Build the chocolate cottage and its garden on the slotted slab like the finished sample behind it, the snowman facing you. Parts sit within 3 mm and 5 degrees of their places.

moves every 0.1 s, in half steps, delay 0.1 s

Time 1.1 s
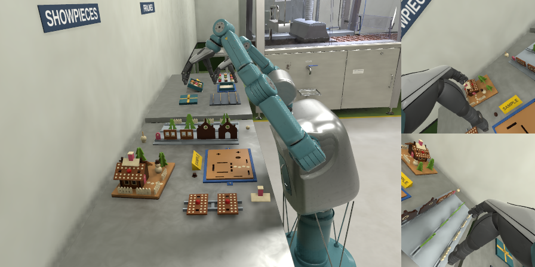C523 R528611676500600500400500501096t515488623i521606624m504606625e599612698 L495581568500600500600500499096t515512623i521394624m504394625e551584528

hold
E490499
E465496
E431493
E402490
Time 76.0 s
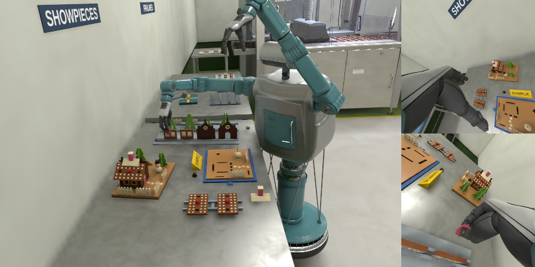C523 R449658628504600505463506407003t516537624i521556625m504555625e492620709 L531553571496600496574506567096t515512623i521394624m504394625e598561593

R583510422505538493500e487490456
R583512422505538493500e486486444
R581512420506538495500
R583510422506538495500
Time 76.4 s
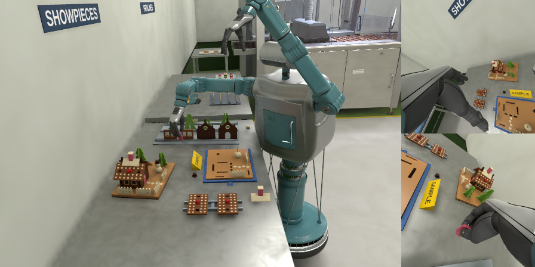C523 R467660612510599507440511421003t516537624i521556625m504555625e489619701 L531553571496600496574506567096t515512623i521394624m504394625e598561593

R583510422505538493500t500509497i499493497
R581512420505536493500
R580512422507536493500e505488393
R582512423506538495500e514486387
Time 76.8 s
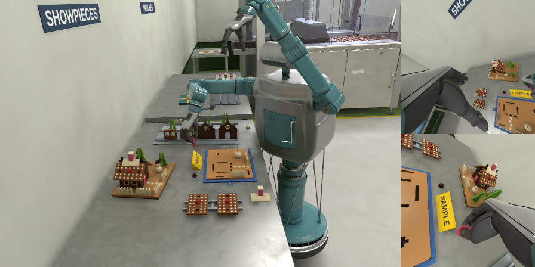C523 R484662595515598508422517440003t515537624i521556625m504555625e487617682 L531553571496600496574506567096t515512623i521394624m504394625e598561593

R583510422506538495500
R583510422506538495500
R583512422506538495500
R582512423505536496500
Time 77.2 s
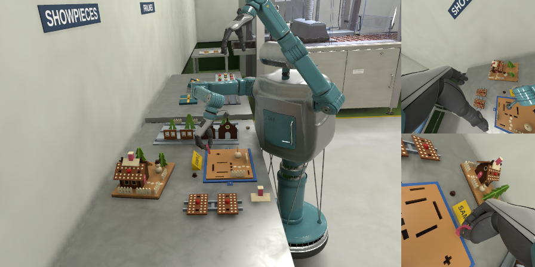C523 R501664579521597508410523464003t515537624i521556625m504555625e492616658 L531553571496600496574506567096t515512623i521394624m504394625e598561593

R579512424503536495500e563500395
R576512429503534495500e569500404
R562514441503528495500e563504422
R549516456504522498500
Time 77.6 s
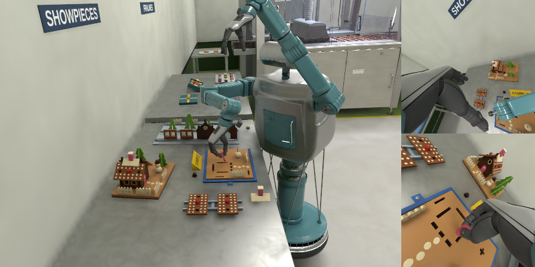C523 R518667562527596505404527491003t515537624i521556625m504555625e508616632 L531553571496600496574506567096t515512623i521394624m504394625e598561593

R530514472501514498500
R515512486501506498500
R503508495
R501504498
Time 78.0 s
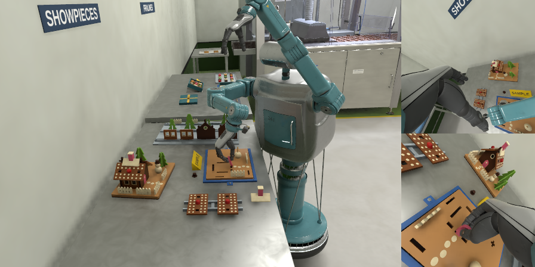C523 R523670558528596505404528497003t515537624i521556625m504555625e512618627 L531553571496600496574506567096t515512623i521394624m504394625e598561593

hold
hold
hold
R497502500501502498500
R496504499504502498500
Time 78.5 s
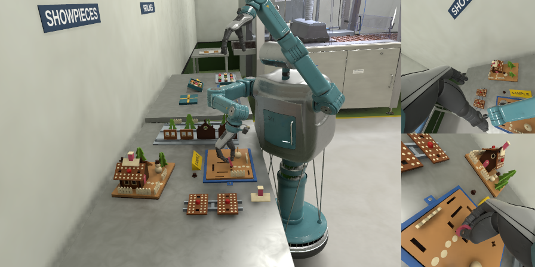C523 R523670558528596505404528497003t515537624i521556625m504555625e513618627 L531553571496600496574506567096t515512623i521394624m504394625e598561593

R494504498504502498500
R494504498
R496506499
R497506500499500504500
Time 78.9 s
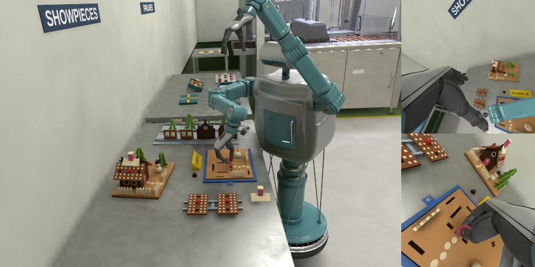C523 R522671558530595506405530499003t515537624i521556625m504555625e513619626 L531553571496600496574506567096t515512623i521394624m504394625e598561593

R504504501498500516500
R512502501497500525500
R515502503494502525500
R512502504493502524500
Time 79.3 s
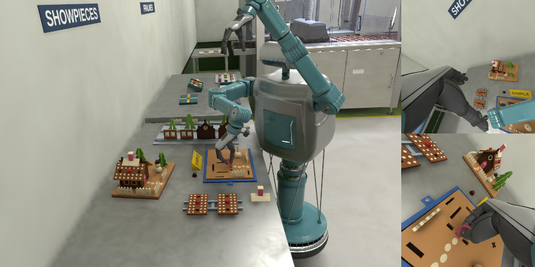C523 R522672558520598505402520499003t515537624i521556625m504555625e514618625 L531553571496600496574506567096t515512623i521394624m504394625e598561593

hold
hold
R500500500500500500500
hold
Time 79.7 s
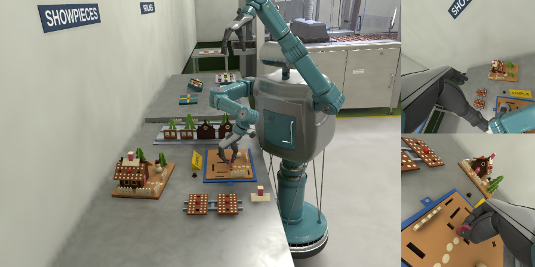C523 R523672558510600502400510499003t515537624i521556625m504555625e515618625 L531553571496600496574506567096t515512623i521394624m504394625e598561593

hold
R502502501500500503500
R504502501500500507500
R507504500498500516500
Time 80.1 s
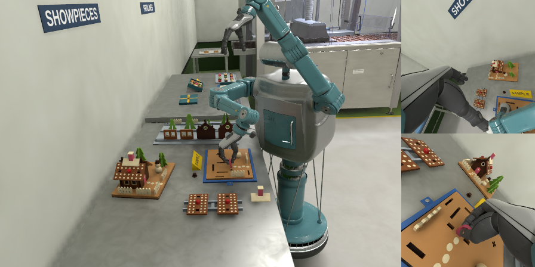C523 R523672558509600502400509499003t515537624i521556625m504555625e515618625 L531553571496600496574506567096t515512623i521394624m504394625e598561593

R508504499498500520500
R507504500498500516500
R504502501499500512500t500507498i500496499m501497499
Rt500502500i500498500m500499500
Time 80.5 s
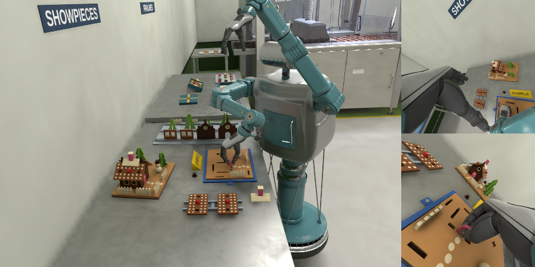C523 R524673558497600501400497499003t515537624i521556625m504555625e518618623 L531553571496600496574506567096t515512623i521394624m504394625e598561593

Rt500499500i500501500m500501500
R500502500t500499500
Rt500498499i500502499m500502499
Rt500498500i500503500m500503500
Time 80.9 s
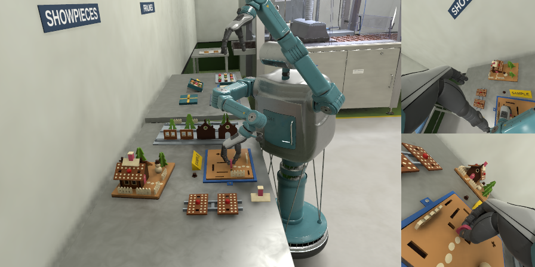C523 R525673558495600501400495499006t515535624i521557625m504557626e518618622 L531553571496600496574506567096t515512623i521394624m504394625e598561593

Rt500496500i500504500m500504500
Rt500498500m500505500
Rt500498500m500503500
Ri500501500
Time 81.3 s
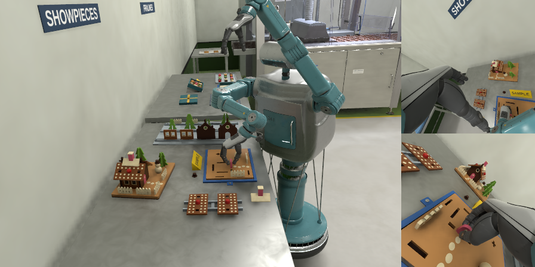C523 R525673558495600501400495499013t515532624i521561625m504561625e518618622 L531553571496600496574506567096t515512623i521394624m504394625e598561593

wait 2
R500498500i500501500
R500494500
R498480499e503482500
R498464496 Le500500503
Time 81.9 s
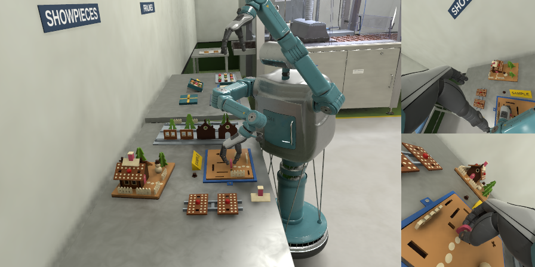C523 R525673558495600501400495499015t515532624i521562625m504562625e518618622 L531553571496600496574506567096t515512623i521394624m504394625e598561593

R496440492
R491422489500500497500
R484406484501500496500
R480400480499500494500
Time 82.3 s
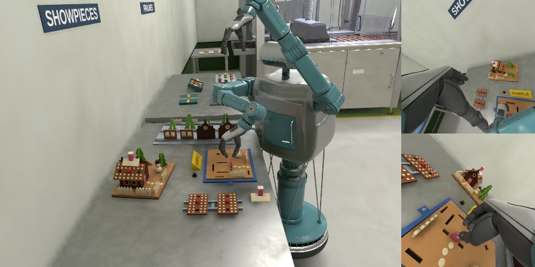C523 R523661557496600501400496499015t515532624i521562625m504562625e519611622 L531553570496600496574506567096t515512623i521394624m504394625e598561593

R481402479e523444499
R481410482500500497500e530436499
R484428484500500497500e527450500
R489450487e521470498
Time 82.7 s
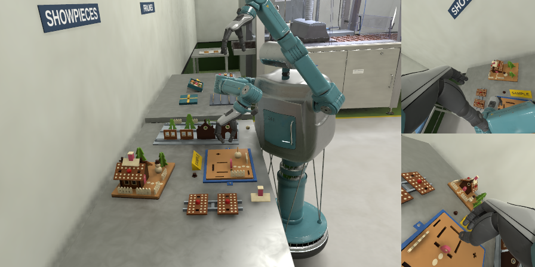C523 R519642553499600501400499499015t515532624i521562625m504562625e523600622 L531553570496600496574506567096t515512623i521394624m504394625e598561594

R493474493
R495488497
hold
R500498500
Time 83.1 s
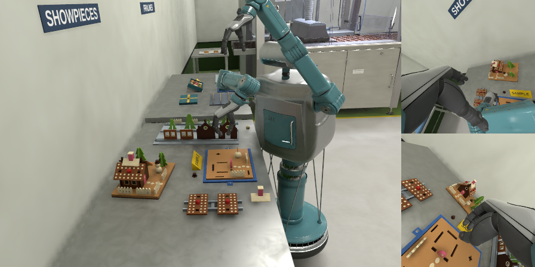C523 R518634551500600500400500499015t515532624i521562625m504562625e527596622 L531553571496600496574506567096t515512623i521394624m504394625e598561594

hold
hold
B501502496
B505509486
B510517472
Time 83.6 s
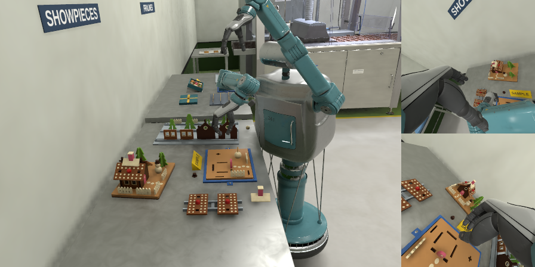C523 R517634551500600500400500500015t515532624i521562625m504562625e527596622 L531553571496600496575506566096t515512623i521394624m504394625e598561593

B515526458
B520533447
B524538437
B526542430
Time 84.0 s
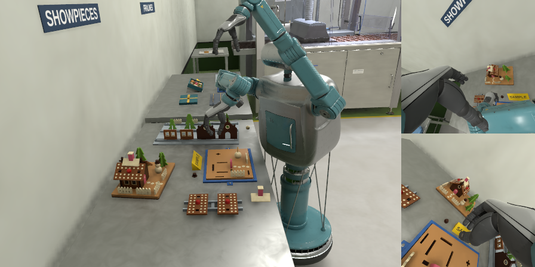C523 R506634553500600500401500514015t515532624i521562625m504562625e525596622 L523553570495600496583506555096t515512623i521394624m504394625e593561585

B527544427
B527543428
B526541431
B524538437
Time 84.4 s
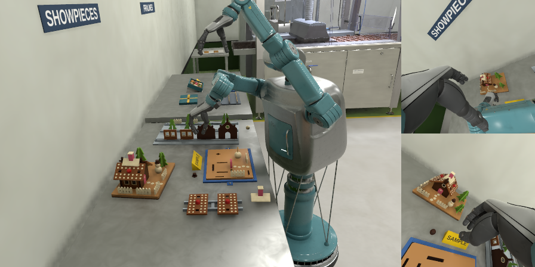C523 R490634558500600500406500535015t515532624i521562625m504562625e523596621 L509553571494600498593506536096t515512623i521394624m504394625e581561571

B520532446
B515525458
B510517472
B505508487
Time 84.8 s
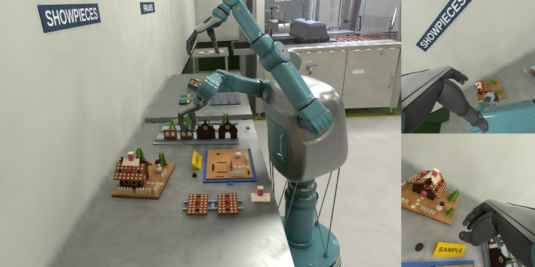C523 R478634564500600500413500549015t515532624i521562625m504562625e521596621 L500553574494600499598506521096t515512623i521394624m504394625e569561561

hold
hold
hold
hold
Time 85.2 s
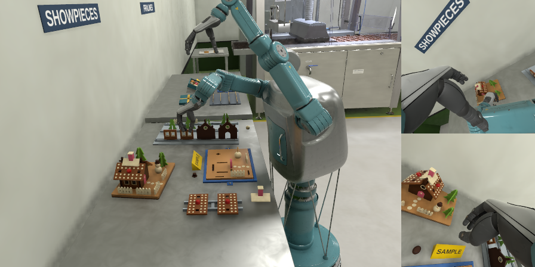C523 R478634565500600500413500550015t515532624i521562625m504562625e521596622 L499553575494600499598506520096t515512623i521394624m504394625e569561561

hold
hold
R500500502m500499500
R499500506500498500500t500501500
R500502520500492500500t501505499i500498499m500498499
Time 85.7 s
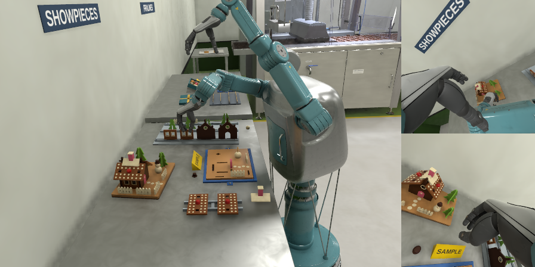C523 R478634565500600500413500550015t515532624i521562625m504562625e521596622 L499553575494600499598506520096t515512623i521394624m504394625e569561561

R499502536500484500500t501500500i500501500m501500500
R499504558500476500500t500503500i500499500m500499500e472480590
R499508576500468500500t500505498i500497499m500498499e473476614
R500510590500464500500t500508498i500495499m500497499e476488628
